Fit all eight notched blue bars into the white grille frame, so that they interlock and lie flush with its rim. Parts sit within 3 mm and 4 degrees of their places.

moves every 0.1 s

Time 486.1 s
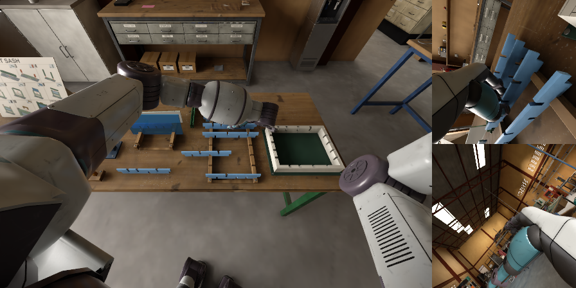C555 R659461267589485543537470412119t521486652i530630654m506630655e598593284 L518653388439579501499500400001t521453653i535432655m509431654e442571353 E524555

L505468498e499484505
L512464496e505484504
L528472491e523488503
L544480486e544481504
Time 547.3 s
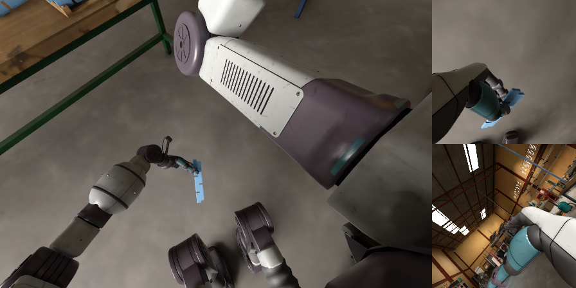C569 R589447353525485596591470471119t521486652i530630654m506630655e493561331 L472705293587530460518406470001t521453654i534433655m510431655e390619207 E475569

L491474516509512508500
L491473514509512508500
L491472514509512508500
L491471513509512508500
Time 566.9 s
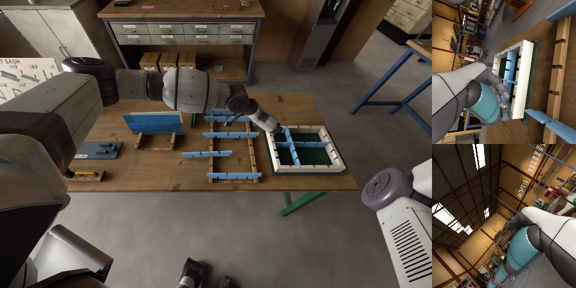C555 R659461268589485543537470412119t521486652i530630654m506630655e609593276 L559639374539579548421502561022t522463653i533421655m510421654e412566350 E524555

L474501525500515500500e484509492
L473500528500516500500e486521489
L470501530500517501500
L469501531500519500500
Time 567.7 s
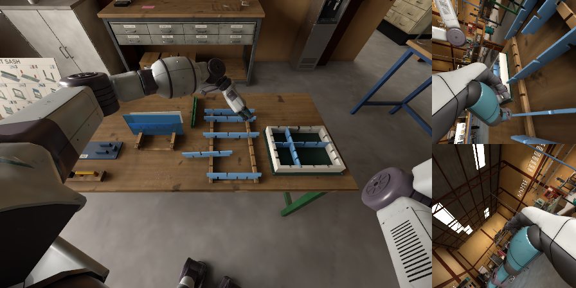C555 R659461268589485543537470412119t521486652i530630654m506630655e609593276 L535639398558578524461501592022t522463653i533421655m510421654e408574346 E524555

L468501533501519501500e522497508
L469500534501519501500e527495509
L470502532501518501500e531494510
L472505530501517501500e535494511
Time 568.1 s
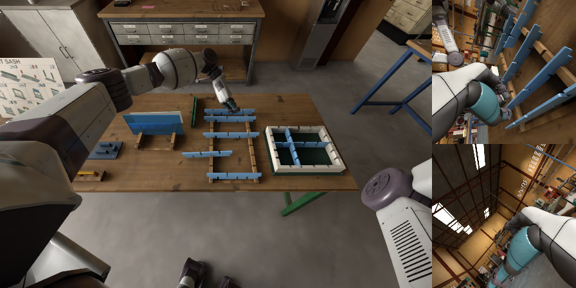C555 R659461268589485543537470412119t521486652i530630654m506630655e609594276 L524640408562577510483500599022t522463653i533421655m510421654e418573349 E524555

L477506526501514501500
L483509519501510502500
L490509510501506502500
L495505504
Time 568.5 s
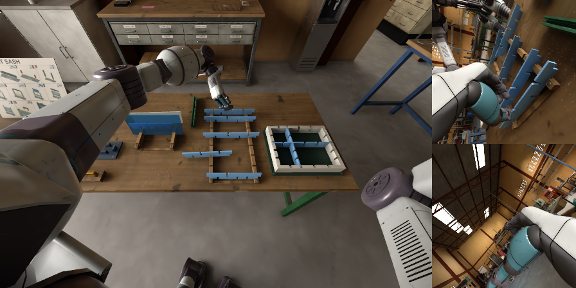C555 R659461268589485543537470412119t521486652i530630654m506630655e609593276 L516642416564577501500500600022t522463653i533421655m510421654e429572352 E524555

hold
L499501500500500502500
hold
hold
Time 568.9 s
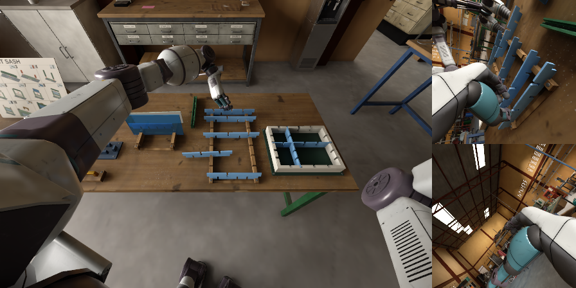C555 R659461268589485543537470412119t521486652i530630654m506630655e609593276 L516643416563578501500500600022t522463653i533421655m510421654e430572352 E524555

hold
hold
L500508501t500497500i500502500m500502500
L500516501t500494500i500505500m500505500
L501524500
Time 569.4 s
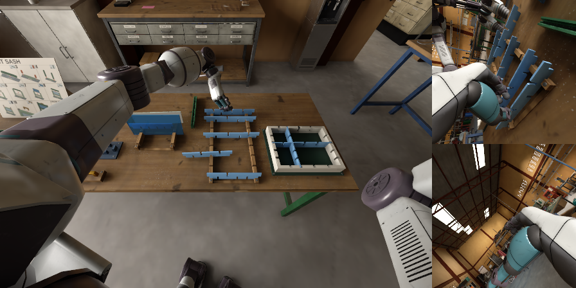C555 R659461268589485543537470412119t521486652i530630654m506630655e609594276 L516646416562578500500500600018t522461653i534423655m510423654e432573352 E524555

L501524501t499495500i500505500m500505500
L501519500t499495500i500505500m500505500
L499510500i500505500m500505500
L500503500t500495500i500505500m500505500
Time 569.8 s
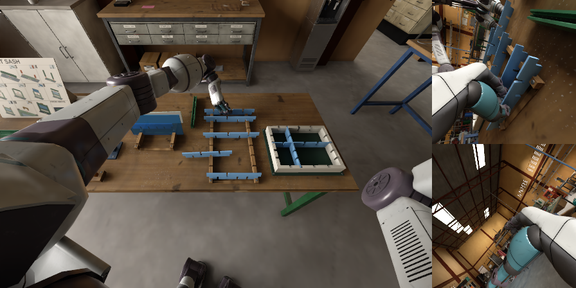C555 R659461268589485543537470412119t521486652i530630654m506630655e609593276 L516653416562578500500500600007t521455653i534428655m510428654e435577351 E524555

Lt500497500i500505500m500505500
Lt501497499i500501499m499501499
L500501500t501491497i499503498m499503498
Lt502484494i498506497m499506496
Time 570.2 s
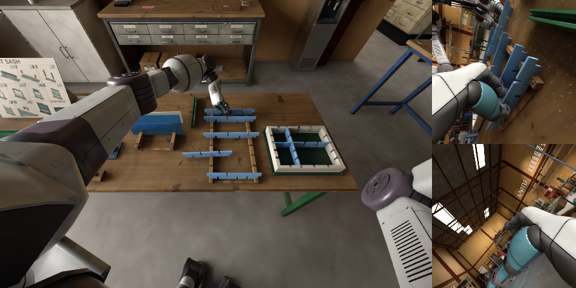C555 R659461268589485543537470412119t521486652i530630654m506630655e609593276 L516654416562578501500500600003t521454654i534431654m509430654e436577351 E524555

Lt502483494i498508497m499507496
Lm499508496
L500498500
L500490500
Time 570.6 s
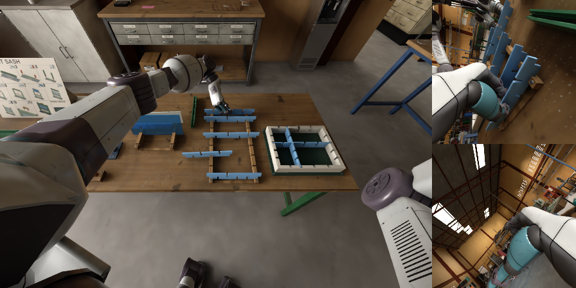C555 R659461268589485543537470412119t521486652i530630654m506630655e609593276 L516654416562578501500500600001t521452653i533431654m509431654e436577351 E524555

L500481500e488489503
L502471498e484485504
L504467495e483486503
L517471484e484491500
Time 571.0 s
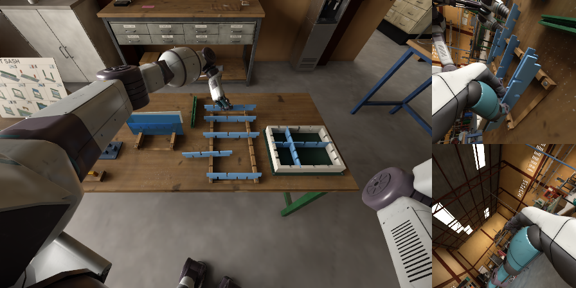C555 R659461267589485543537470412119t521486652i530630654m506630655e609593276 L517643415562578501500499600001t521452653i533431654m509431654e430572352 E524555

L529479473e486496499
L538489465e492502498
L539495464e496505498
L539498463e501506498
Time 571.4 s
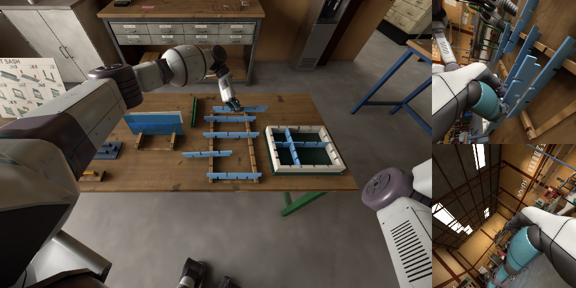C555 R659461268589485543537470412119t521486652i530630654m506630655e609593276 L531638403562579501499499600001t521452653i533431654m509431654e426572351 E524555

L539500463e504506498
L540499463e507506499
L540501462e510507499
L540500463e511507499
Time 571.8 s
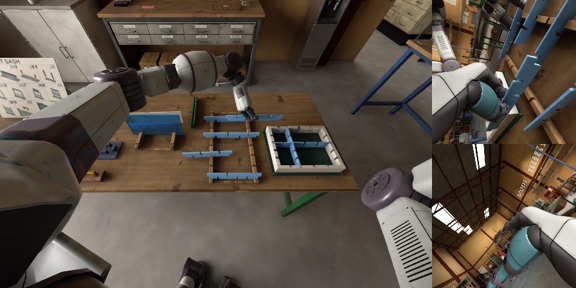C555 R659461268589485543537470412119t521486652i530630654m506630655e609593276 L547638388562578501499499600001t521452653i533431654m509431654e429574351 E524555

L540499464e514506500
L539500463e516506500
L539499463e517505500
L539499463e520505499
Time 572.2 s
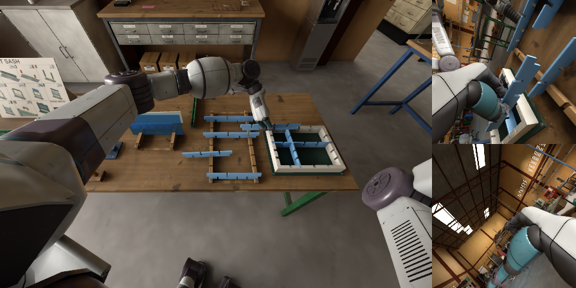C555 R659461267589485543537470412119t521486652i530630654m506630655e609593276 L563637373562578501499499600001t521452653i533431654m509431654e435576351 E524555

L539500463e521506499
L540499463e523505499
L539500464e525505499
L539499464e526504498
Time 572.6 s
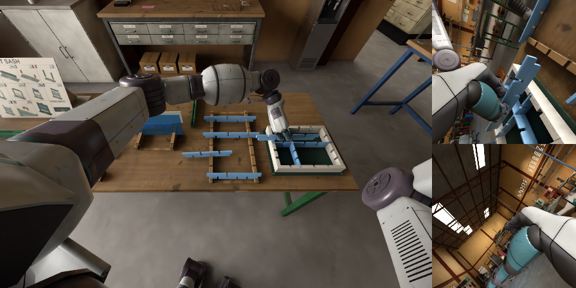C555 R659461267589485543537470412119t521486652i530630654m506630655e609593276 L580637357562578501499500600001t521452653i533431654m509431654e445578351 E524555

L539499464500500499500e527504497
L537502465e528505496
L534505468t501485494m500507497e526505495
L525507475
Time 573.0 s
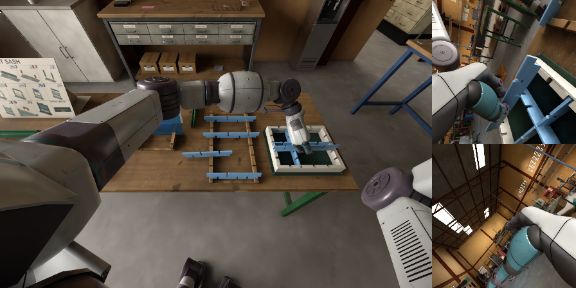C555 R659461268589485543537470412119t521486652i530630654m506630655e609593276 L595639343563578501500500600001t521452653i533431654m509431654e457580349 E524555

L517508484
L507507493
L502502498
hold
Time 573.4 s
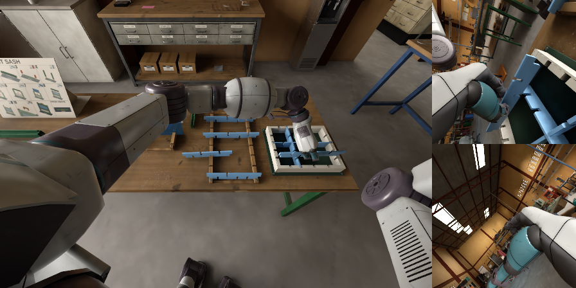C555 R659461268589485543537470412119t521486652i530630654m506630655e609593276 L600641339563578501499500600001t521452652i533431654m509431654e461582348 E524555

hold
L500500500
L500501501499501500500
L500501501497502500500
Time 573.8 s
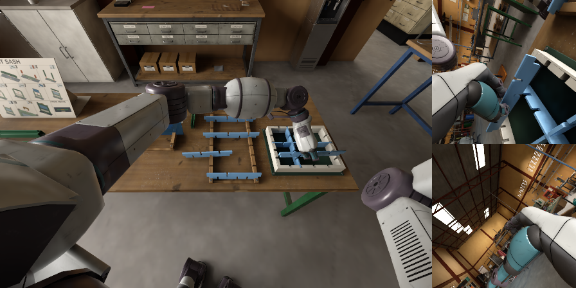C555 R659461268589485543537470412119t521486652i530630654m506630655e609593276 L600641339563578499500501600001t521452652i533431654m509431654e461582348 E524555

L501501502496503500500
L501502501496502500500
L501503501498501500500
L499505500
